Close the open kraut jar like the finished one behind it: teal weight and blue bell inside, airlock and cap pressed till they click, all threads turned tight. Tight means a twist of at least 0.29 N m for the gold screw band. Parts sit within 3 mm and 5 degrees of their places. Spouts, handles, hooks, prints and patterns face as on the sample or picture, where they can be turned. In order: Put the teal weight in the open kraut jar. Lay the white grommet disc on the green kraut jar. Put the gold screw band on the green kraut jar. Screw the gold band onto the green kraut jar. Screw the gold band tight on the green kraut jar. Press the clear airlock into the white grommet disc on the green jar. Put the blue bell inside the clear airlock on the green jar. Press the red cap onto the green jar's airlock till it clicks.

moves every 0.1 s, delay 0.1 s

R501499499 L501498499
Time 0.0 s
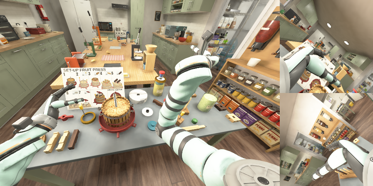C538 R559521348509483598597525496081t513490603i518589604m503590605e530597307 L435560322572489569570512429080t513510603i518411604m503411605e395613222 E478530

E510506
E535518
E563533
L500499499 E579542
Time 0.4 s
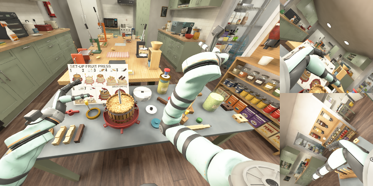C542 R573519340521483596596525484081t513490603i518589604m503590605e540595303 L447558329579489560561511421080t513510603i518411604m503411605e395611235 E485534

E573539
E548525
hold
hold
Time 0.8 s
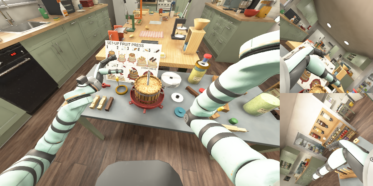C550 R599516319544483588589525461081t513490603i518589604m503590605e557592292 L473555340592489538539511409080t513510603i518411604m503411605e400608261 E499542

hold
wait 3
R500498498
R501497498501501500500
R504495496503503499500
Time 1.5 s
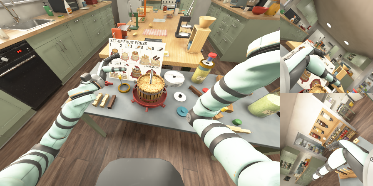C550 R599516318545482588588525460081t513490603i518589604m503590605e558592291 L474555340592489537539511408080t513510603i518411604m503411605e400608262 E500542

R507491493506505498500e507501498
R510487490509507496500e508501498
R512483487512510494500e512502498
R512478485515511492500e516502497
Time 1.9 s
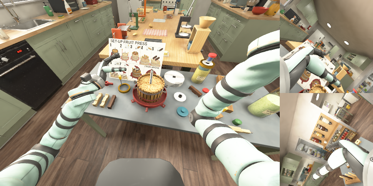C550 R603512315551472581586525455081t513490603i518589604m503590605e560592291 L474555340592489537539511408080t513510603i518411604m503411605e400608262 E500542

R511473483517511489500e519501496
R509470481520511486500e521501495
R504466480522509482500e524501494
R498463481523507478500e526500493
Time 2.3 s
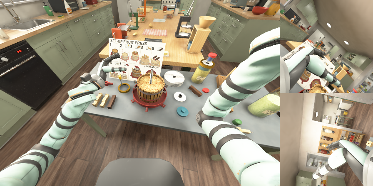C550 R607499307555442560582524448081t513490603i518589604m503590605e568592290 L474555340592489537539511408080t513510603i518411604m503411605e400608262 E500542

R492462483524503474500e528499491
R485462487523498470500e529499490
R478464492520494466500e530497488
R472468499515489463500e532496487
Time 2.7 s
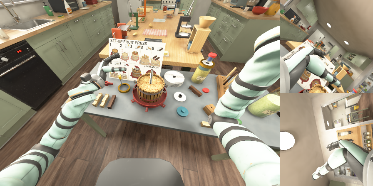C550 R600480300518406530589502454081t513490603i518589604m503590605e582591285 L474555340592489537539511408080t513510603i518411604m503411605e400608262 E500542

R468473507509483462500e532494485
R466480514502478462500e532493484
R466488521495475463500e532491483
R468497528487473466500e531490482
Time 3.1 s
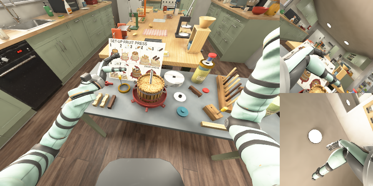C550 R583471306457412521586453481081t513490603i518589604m503590605e596587279 L474555340592489537539511408080t513510603i518411604m503411605e400608262 E500542

R470505533478472469500e531487480
R468515537468474470500e533484477
R465529538461480469500e535480474
R464544534457487469500e535476470
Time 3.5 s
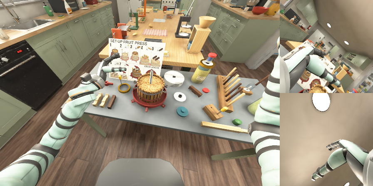C550 R570478321419446524559426531081t513490603i518589604m503590605e605583273 L474555340592489537539511408080t513510603i518411604m503411605e400608262 E500542

R471557532453496470500e533473469
R480565527453502472500e529470470
R492568521455507475500e524468472
R505566514459512478500e520467474
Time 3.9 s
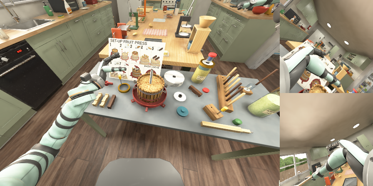C550 R559510336408512538528453584081t513490603i518589604m503590605e621569257 L474555340592489537539512408080t513510603i518411604m503411605e400608262 E500542

R515563507463516480500e516468476
R522555502467518482500e512469481
R526545498472518484500e508470485
R527537494477518486500e506475487
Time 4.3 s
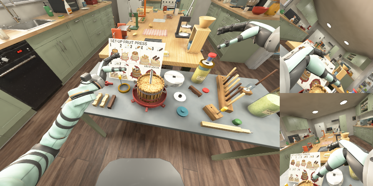C550 R569536338427554542543489589081t513490603i518589604m503590605e627557248 L474555340592489537539511408080t513510603i518411604m503411605e400608262 E500542

R525529492482517487500e504476489
R522521492486514489500e502480493
R518513493490511491500e501483495
R513508494493508494500e500489498
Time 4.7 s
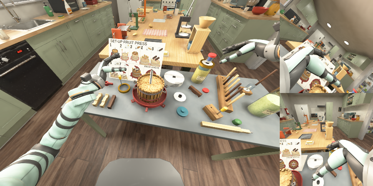C550 R579547336445572542560499580081t513490603i518589604m503590605e628550245 L474555340592489537539512408080t513510603i518411604m503411605e400608262 E500542

R507504496496504496500e500493499
hold
hold
hold
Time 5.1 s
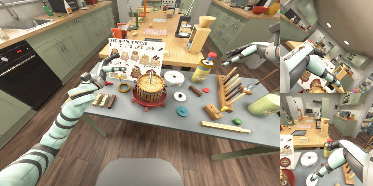C550 R582549335451577541564500577081t513490603i518589604m503590605e628547243 L474555340592489537539511408080t513510603i518411604m503411605e400608262 E500542

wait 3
R499497498
R498497497
hold
hold
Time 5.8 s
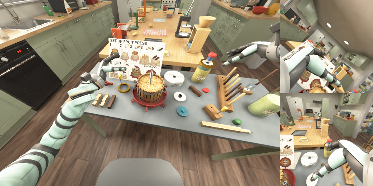C550 R581548334451577541564500577081t513490603i518589604m503590605e628546243 L474555340592489537539511408080t513510603i518411604m503411605e400608262 E500542

hold
L493498498
L486498498500500501500
L478498497498499503500
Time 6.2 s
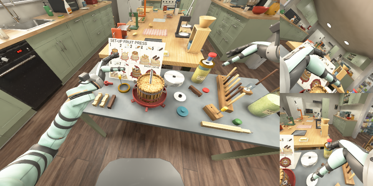C550 R581548334451577541564500577081t513490603i518589604m503590605e628546243 L471555340592490537539512408080t513510603i518411604m503411605e397607261 E500542

L471498496496498505500
L468498495493496508500
L467496495491495511500e462465493
L468496496491495513500e461458494
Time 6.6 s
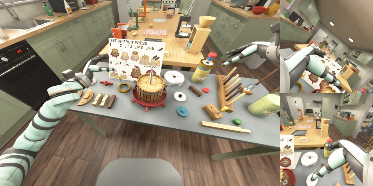C550 R581548334451577541564500577081t513490603i518589604m503590605e628546243 L460555339591501542542508409080t513510603i518411604m503411605e387600258 E500542

L469496496490494513500e465456493
L470497497490494513500e470455491
L470496496490495514500
L470497496490495514500
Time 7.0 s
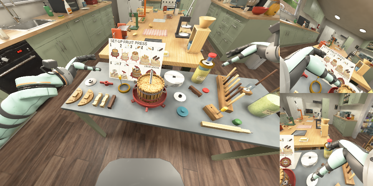C550 R581549335451577541564500577081t513490603i518589604m503590605e628547243 L444555338583529547548503413080t513510603i518411604m503411605e368576253 E500542

L470496496490494513500
L470496497490494513500
L470497497490494513500
L471496496490494513500
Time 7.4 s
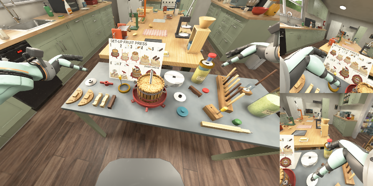C550 R581549335451577541564500577081t513490603i518589604m503590605e628547243 L432555337573549548555501416080t513510603i518411604m503411605e363560249 E500542

L471497496489495514500
L470497497490495513500
L468497497491495512500
L468497496493496510500e501484490
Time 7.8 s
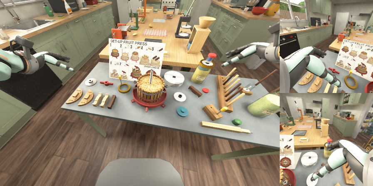C550 R581549335451577541564500577081t513490603i518589604m503590605e628547243 L419555336557569544561500421080t513510603i518411604m503411605e361543243 E500542

L471498496495497507500
R500498499 L478499497
L485499498499499501500
L492499498
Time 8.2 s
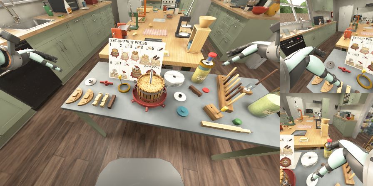C550 R582548334451577541564500577081t513490603i518589604m503590605e628546243 L407555335550576541564500423080t513510603i518411604m503411605e360541238 E500542

hold
hold
hold
hold
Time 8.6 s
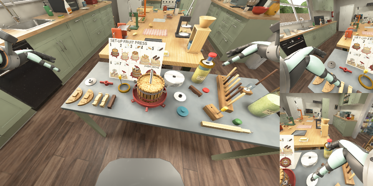C550 R582548334451577541564500577081t513490603i518589604m503590605e628546243 L406555335549577541564500423080t513510603i518411604m503411605e360541238 E500542

hold
L499498498
L499497497
hold
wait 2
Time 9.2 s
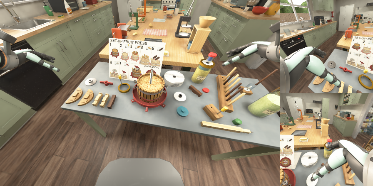C550 R582548334451577541564500577081t513490603i518589604m503590605e628546243 L406554334550576541564500423080t513510603i518411604m503411605e360542238 E500542

B501500497
B503499487
B507498473
B510497459
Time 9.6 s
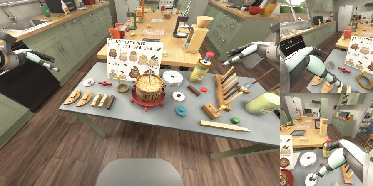C550 R582548335451577541564500577081t513490603i518589604m503590605e629546244 L406554334550576541564500423080t513510603i518411604m503411605e361542238 E500542

B513496447
B515496438
B516495432
L501498498 B517494429
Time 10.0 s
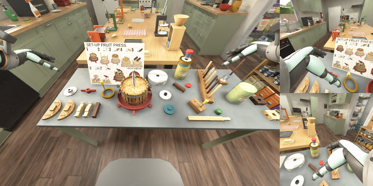C550 R582548335451577541564500577081t513490603i518589604m503590605e627546246 L406554334549577541564500423080t513510603i518411604m503411605e359541233 E500542

B517494428
B517495430
B516495436
B513496445
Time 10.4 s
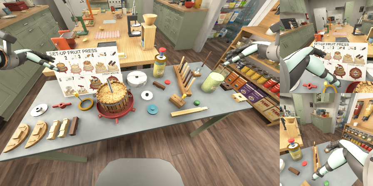C550 R582548334451577541564500577081t513490603i518589604m503590605e628546243 L406554334549577541564500423080t513510603i518411604m503411605e360541237 E500542

B510497455
B508498468
B505499482
hold
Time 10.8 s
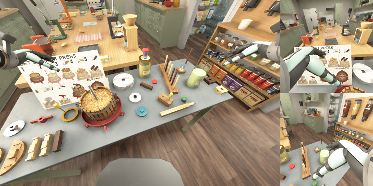C550 R581548334451577541564500577081t513490603i518589604m503590605e628546243 L406554334549577541564500423080t513510603i518411604m503411605e360541237 E500542

hold
hold
hold
hold
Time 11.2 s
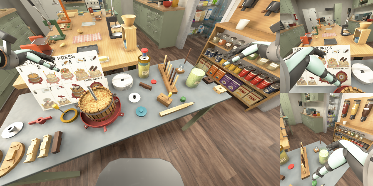C550 R582548334451577541564500577081t513490603i518589604m503590605e628546243 L406554334549576541564500423080t513510603i518411604m503411605e360541238 E500542

hold
hold
Ri499500500m500490501
Ri497500500m500463490
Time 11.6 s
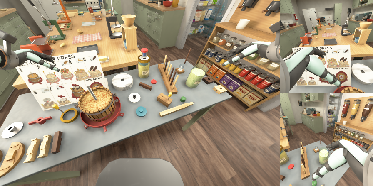C550 R582548334451577541564500577081t513490603i518589604m503590605e628546243 L406554334549577541564500423080t513510603i518411604m503411605e360541237 E500542

Ri496500500m501450470
Ri496500500m502461461
Rm502481469
Rm501495485
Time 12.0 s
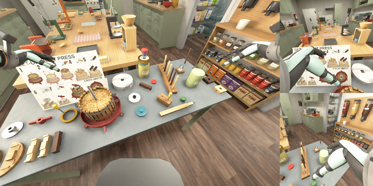C550 R582548334451577541564500577061t513490603i513588604m505538570e628546243 L406554334549577541564500423080t513510603i518411604m503411605e360541238 E500542

Rm500498494
Rm500500496
R498500498t500505501i500495501m500500497
R493504497t500510501i500489501
